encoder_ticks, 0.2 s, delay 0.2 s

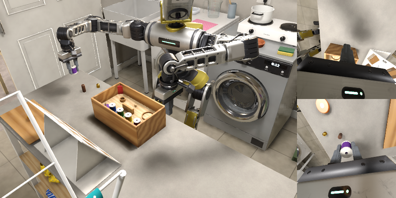R joints 86 85 -74 105 92 -102 -58, 367 -441 158, 0 -1 -100, 98 -21 0, 29. L joints 121 39 -114 92 114 -86 -55, 473 197 202, 0 0 -100, 98 -20 0, 0. Torso joints 390. Base. Camera 1171 576 852, -67 -45 -59, -53 85 -5
3028,3015,1207,3239,3100,887,1386,29,3427,2491,748,3094,3340,1071,1426,0,390,0,0,2048

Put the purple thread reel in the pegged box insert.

3100,2894,1131,3292,3123,899,1563,24,3427,2491,748,3094,3340,1072,1426,0,390,0,0,2048
